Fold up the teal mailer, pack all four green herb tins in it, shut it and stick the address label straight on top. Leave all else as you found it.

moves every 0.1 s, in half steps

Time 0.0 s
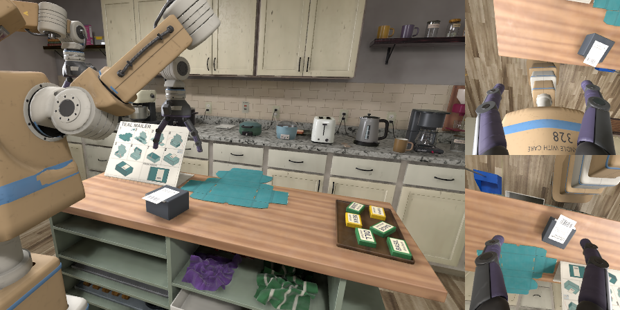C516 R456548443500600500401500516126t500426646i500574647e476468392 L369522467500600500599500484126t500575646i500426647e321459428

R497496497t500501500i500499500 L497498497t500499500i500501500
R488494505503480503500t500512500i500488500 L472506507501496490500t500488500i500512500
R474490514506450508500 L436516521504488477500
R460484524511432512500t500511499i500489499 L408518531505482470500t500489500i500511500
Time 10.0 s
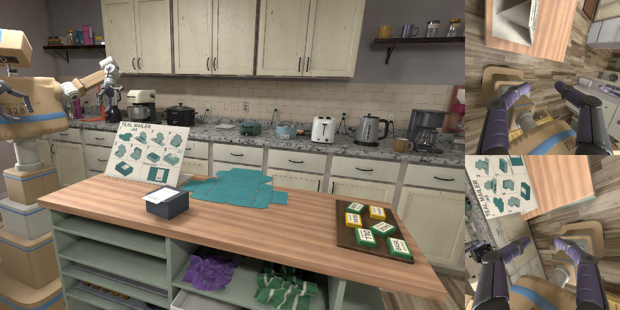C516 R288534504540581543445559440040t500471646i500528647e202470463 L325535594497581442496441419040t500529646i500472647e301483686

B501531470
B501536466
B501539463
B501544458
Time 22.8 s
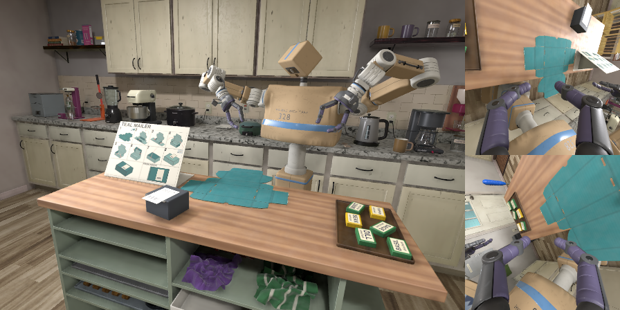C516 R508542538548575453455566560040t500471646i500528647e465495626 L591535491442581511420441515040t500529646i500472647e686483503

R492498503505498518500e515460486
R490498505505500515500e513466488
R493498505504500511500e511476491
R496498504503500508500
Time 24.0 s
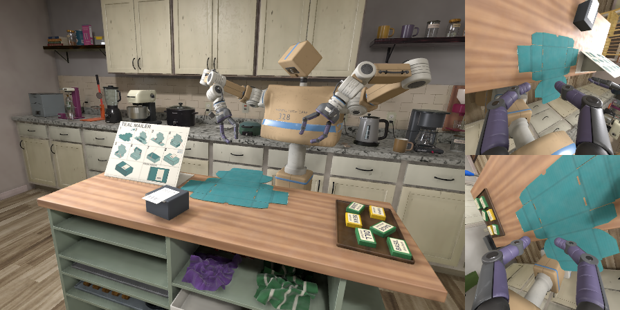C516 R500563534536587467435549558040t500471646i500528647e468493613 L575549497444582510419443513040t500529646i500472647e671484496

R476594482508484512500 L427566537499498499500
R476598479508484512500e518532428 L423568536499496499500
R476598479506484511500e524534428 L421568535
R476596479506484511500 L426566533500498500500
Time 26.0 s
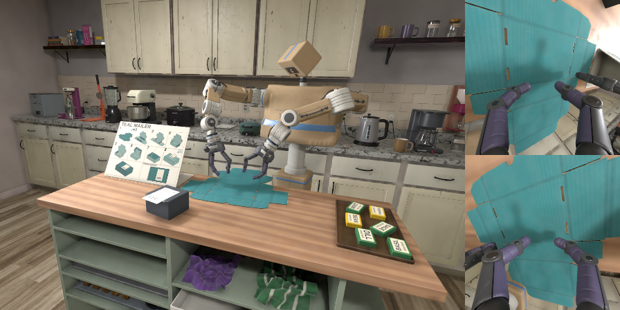C516 R491601526529594482419534547040t500471646i500528647e476509589 L523600519447585506416447509040t500529646i500472647e609516504

R507552501e503548487 L506554500
R506546502e501546490 L506546500
R503536503 L506534502
R503522503 L506522502
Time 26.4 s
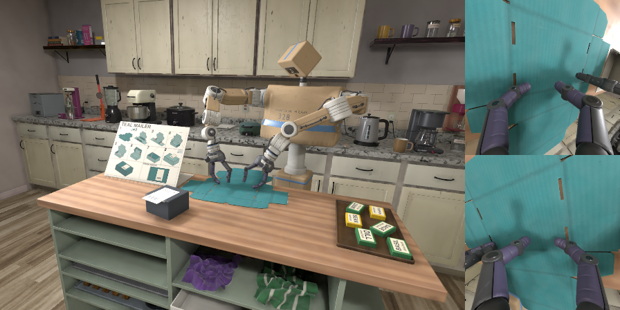C516 R492610526529594482419534547040t500471646i500528647e476515588 L524609519447585506416447509040t500529646i500472647e608521505

R503510503 L504510501
hold
hold
Ri500503501 Li500497501
Ri500504502
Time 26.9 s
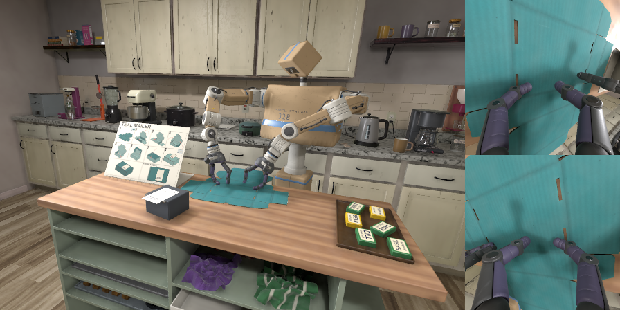C516 R491611526529594482419534547038t500471646i500526645e476516588 L524611519447585506416447509038t500529646i500474646e608522505

Li500496502
R510502501 L506500500
R531502498497504495500i500505502 L526500491499504501500i500495502
R555502495495506490500i500505503 L550500480499510501500
R568502496495506490500 L562500475501512501500i500492502
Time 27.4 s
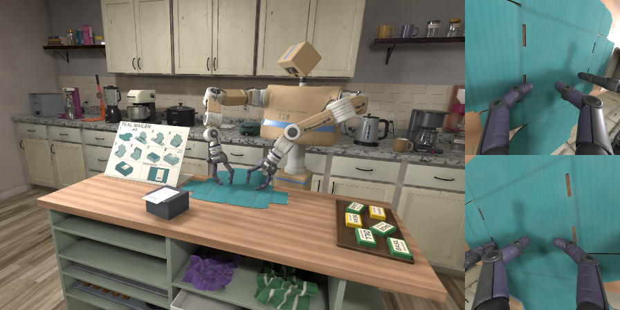C516 R496611525531593480421537549039t500471646i500526645e476516588 L529611517447585507416447513036t500529646i500476646e612521501

R571502496495508490500i500506503 L565500477501510501500i500491501e548490467
R571504496494508489500 L565500477501510501500e551486470
R571504496492508488500 L564500476501512501500i500490501
R571504496492508488500i500507503 L565500475500512500500i500489502
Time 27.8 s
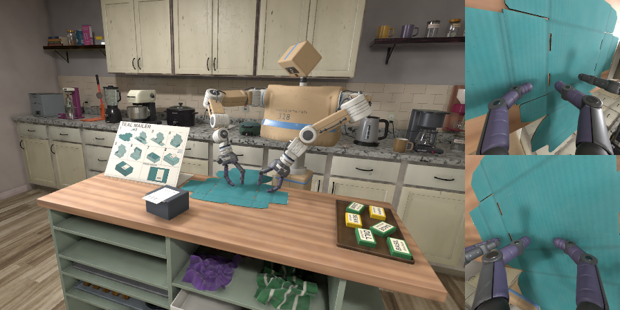C516 R510611524535590474426544551038t500471646i500526646e475519589 L541610512447584512418445519037t500529646i500475646e624518495

R569504494494508489500 L564502476500510500500e559510475
R569502494494508489500i500509503 L561500476501510501500i500489502e562510478
R571502496494506489500 L565502475501512501500i500488502e560506481
R571504496494506489500 L564502476500512500500e553500485
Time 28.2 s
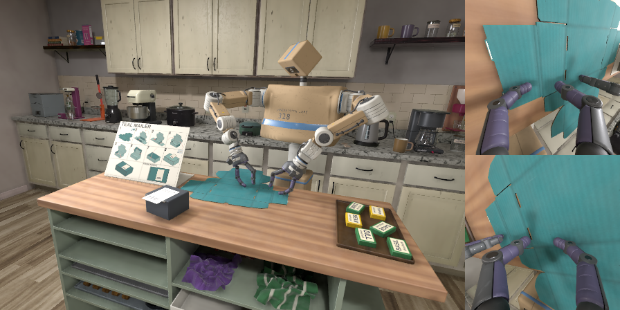C516 R524610522539586468432551553038t500471646i500526647e476523589 L554610507447583517421444525038t500529646i500474646e637518490

R565504496494508489500i500509502 L561502479500510500500i500488502e553504488
R544504499i500510502 L539500486i500486502
R523504501i500510502 L518502495i500486502
Ri500511502 L506502500500502500500
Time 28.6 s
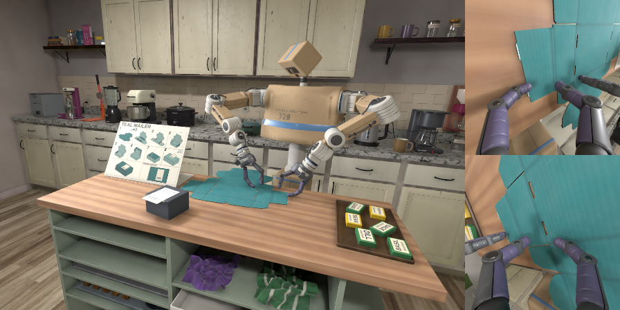C516 R532610520541584464436555554039t500471646i500527647e477525588 L562610504447583519422444528039t500529646i500474646e644519488

Li500486502
R504506504
R503502505 L504498501i500486502
R495482512500502500500i500511502 L501478508501498499500i500485502
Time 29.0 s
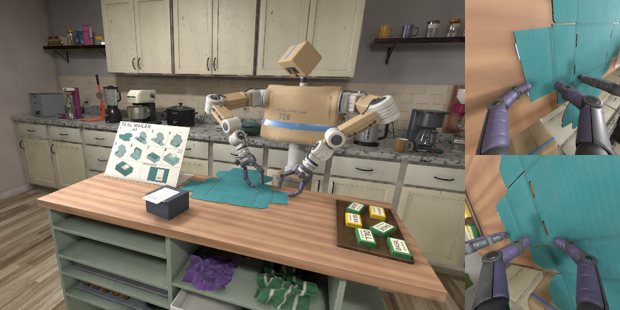C516 R532610521542583464436555554041t500471646i500528647e477525588 L562610504447583519422444529042t500529646i500471647e644518488

R479462521500504500500 L493460523501496499500
R451468537501510501500i500503500 L475466553499490499500i500495500
R428488554506514502500i500494498 L461488578499486499500i500508499
R417498560506516502500i500492498 L454498588500484497500i500511499
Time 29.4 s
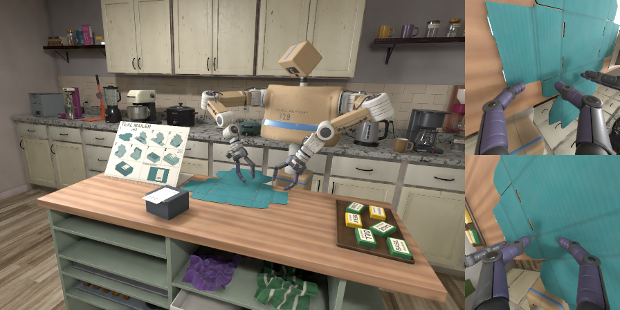C516 R520605529537585462440553560045t500471646i500533647e470521597 L555605516447583515420445522048t500529646i500464648e639516489

R415500561504516504500 L454498588500484497500i500510499
R415500561506516505500 L456500589499484499500
R416500559506516505500i500498500e480484565 L457502588499484499500e410506541
R418500556506516505500 L465506573499486499500
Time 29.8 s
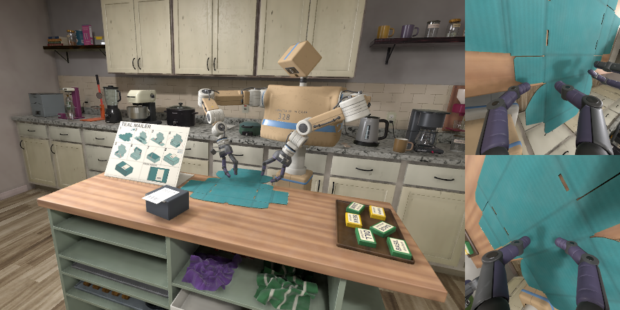C516 R500606542529587461447549569041t500471646i500529647e464518614 L545606535447585508416447513041t500529646i500472647e621518496

R421500556506516505500 L472514556500488500500
R429506550506514505500 L485522532
R443514540504512504500 L495526509500498500500
R469524523 L501518499
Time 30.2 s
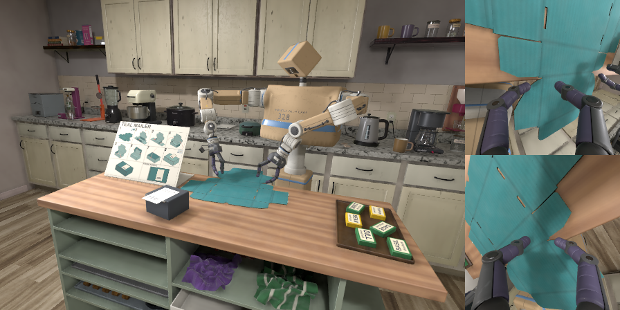C516 R485608552523589462453545576040t500471646i500528647e462518626 L542611540447585506416447509041t500529646i500472647e612522502

R495528506501502501500
R504516498501500501500
R504504501
hold
Ri500503501
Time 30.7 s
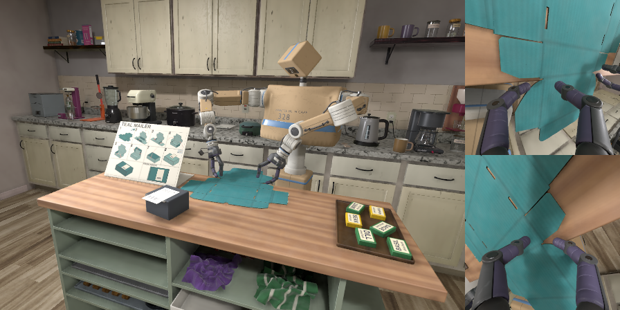C516 R485612553523590462453544576037t500471646i500525645e462520626 L542611540447585506416447509041t500529646i500472647e612523502

Ri500504501
Ri500505502
Ri500506502
Ri500507502
Ri500507502 L504498501
Ri500508502 L506498500
hold
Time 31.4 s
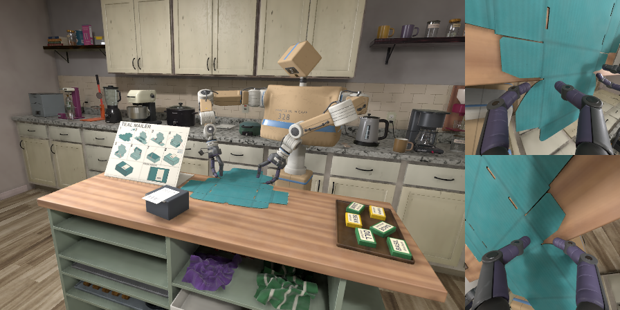C516 R485612552523590462453544576038t500471646i500525646e462520626 L542611540447585506416447509041t500529646i500472647e613523501

Ri500509502
hold
Ri500509503
R507500498i500510503 L497496500
R514500491 L489496498
R520500486 L484496497
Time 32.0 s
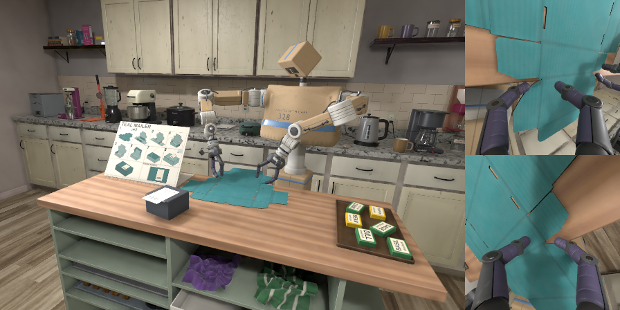C516 R486611551522590463453544577041t500471646i500528647e462520625 L540611540447585506416447509042t500529646i500470647e612523502

R523502483i500509502 L483494493
R533502484499498499500i500508502 L496496486499502501500
R550502488497492497500 L524498473497506503500i500505499
R566504492496488496500i500506502 L549500463497508503500i500506499
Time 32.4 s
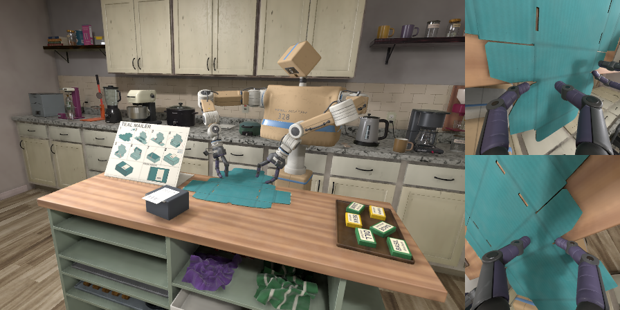C516 R493611549524589462450545574042t500471646i500530647e463520621 L542611539447585509416447511040t500529646i500472647e614523501

R573504493494488495500 L561498455496508502500i500504499
R573504495496488496500e503506481 L562496469499510501500i500501500
R572504500496488496500i500506502 L558498477499510501500i500499500
R572504500494488495500 L557498478499510501500
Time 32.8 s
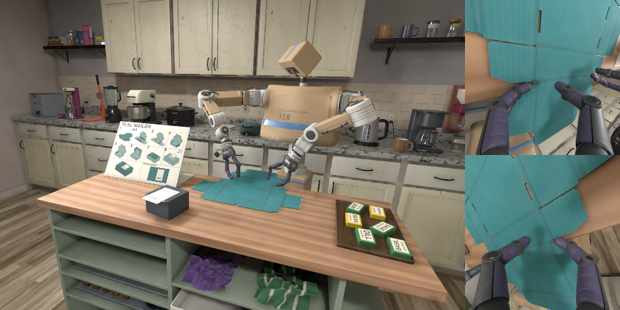C516 R508611547529588462445548568040t500471646i500528647e463521616 L555611531447584511418446517039t500529646i500473646e627521493

R569504500495488493500 L558498477499510501500e560494478
R571504498495488493500 L558498474501510501500e563492480
R569504497494488495500 L558498474501510501500e561492485
R571502496496488496500 L555498474501510501500e569500486
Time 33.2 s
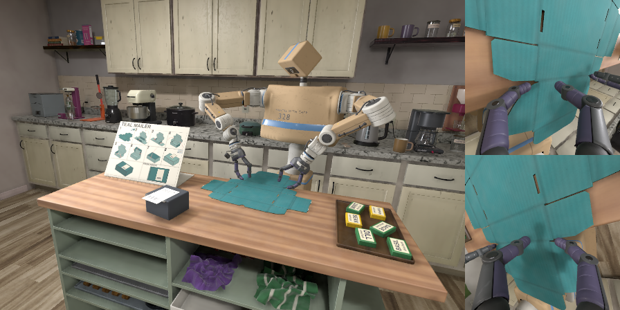C516 R521611546535586462440552561041t500471646i500529647e465524611 L567611525447583515420445523040t500529646i500473646e640520489

R569500494497488495500 L555498474501510501500e575514491
R569500494495488493500i500506501 L557500475500508500500
R569500494495488493500 L555498477499508501500
R555500495496490496500 L541498480500506503500e555504501
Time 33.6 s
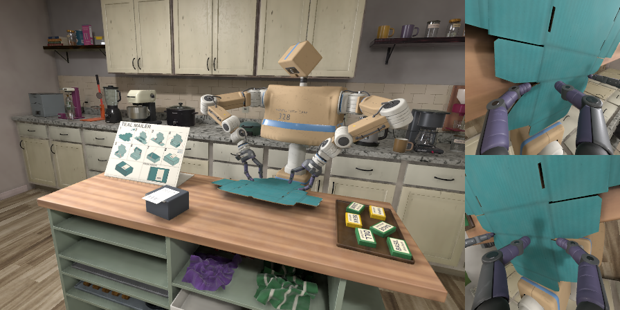C516 R535611545541583463437555555044t500471646i500532648e468527603 L579611520447583518422444528040t500529646i500473646e656521487

Ri500503500 L521498492501504501500e527508503
R508498499i500501500
Ri500499500
hold
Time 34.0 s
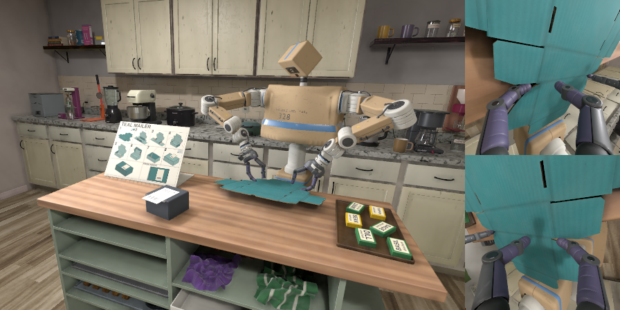C516 R537611545542583463437556554044t500471646i500532647e469527601 L580611519447583520423444529039t500529646i500473646e660522487

Ri500498500 Li500499501
Ri500498500
Ri500498499 L500500500
Ri500498500
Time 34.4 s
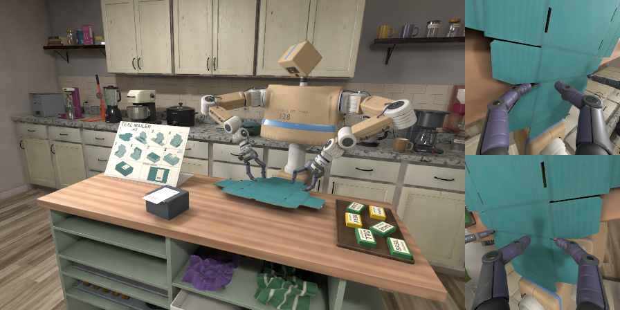C516 R537611545542583463437556554042t500471646i500530647e469528601 L580611519447583520422444529039t500529646i500473647e660522487

Ri500498500 Li500498500
hold
Ri500498500
Li500497501
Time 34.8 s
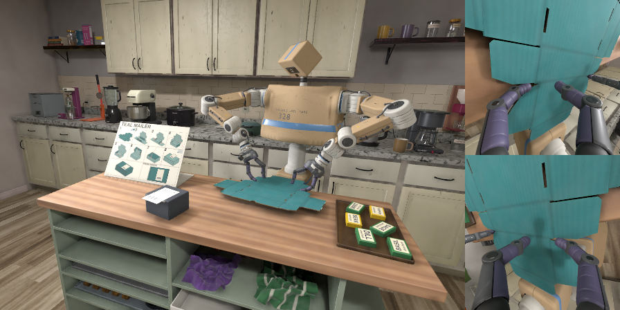C516 R537611545542583463437556554041t500471646i500529647e469528601 L580611519447583520422444529039t500529646i500473646e660522487

R502496504 L506494502
R494492513i500498500 L521478500
R484482524 L535466491
R479466530 L533466468501504501500i500501500
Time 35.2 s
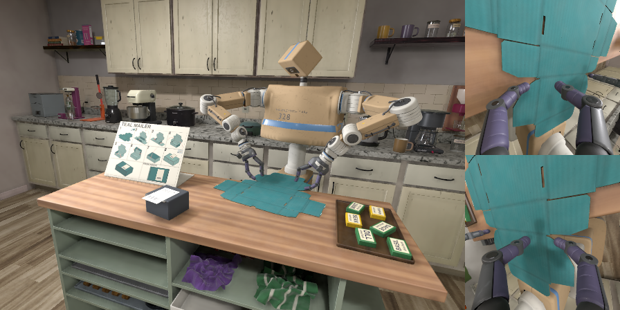C516 R535609548542583463437556554039t500471646i500527646e467526605 L585606517447583520423444529042t500529646i500471647e665519488

R468458525500498500500i500501500 L525470442500508503500
R451468502500496497500 L512482420502512504500
R436484478498492496500 L504494423502510504500
R431494469498492496500 L501498456500506503500
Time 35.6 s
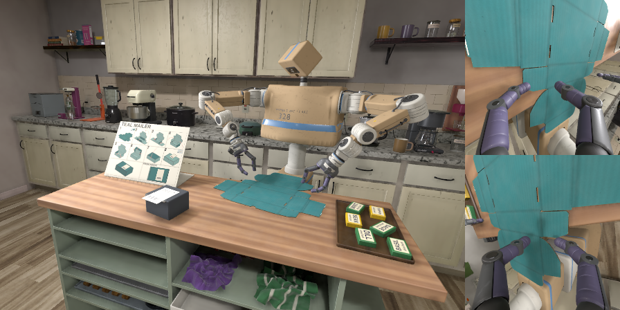C516 R523603546545582464436558550040t500471646i500528647e464521613 L587603502446581524427441534041t500529646i500472647e672516489

R439496473497494497500 L501496487500502500500
R465496485 L501496501
hold
hold
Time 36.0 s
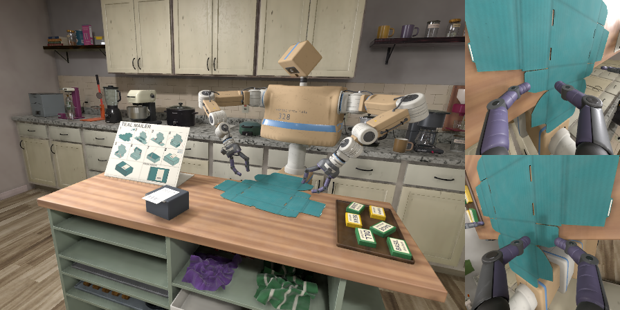C516 R517603543547581464435559548040t500471646i500528647e464521614 L587603501447581525427441534041t500529646i500472647e672515489

hold
hold
R503514500 L501514501
R504528501e505510483 L501528501
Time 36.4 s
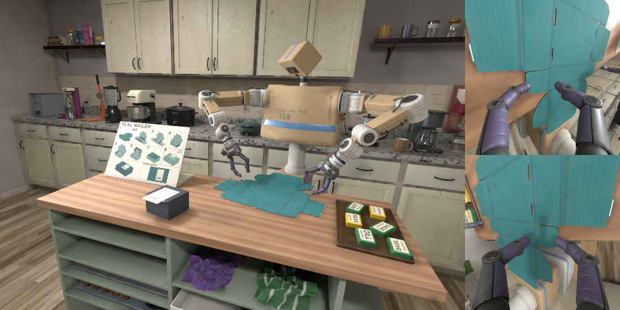C516 R517606543547581464435559549040t500471646i500528647e464521614 L587606501447581525426441534041t500529646i500472647e671516489

R504532501e505514483 L503532500e494532500
R504528498 L503528500
R511516496 L495516506
R517504493 L485504511
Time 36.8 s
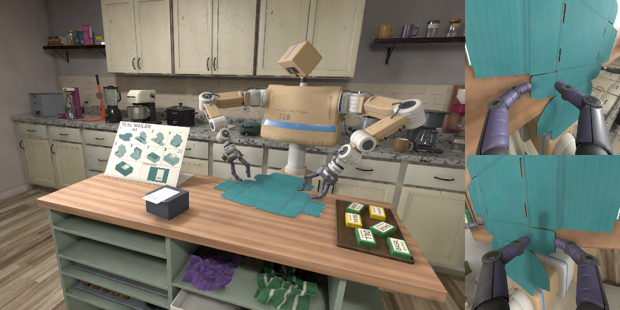C516 R518611542546581464435559549039t500471646i500527646e465524611 L586611502447581525427441534039t500529646i500473647e670521489

R517498493 L485498511i500499500
R514496493 L486496509i500499500
R512492495 L491492508
R511488496i500497501 L493488507
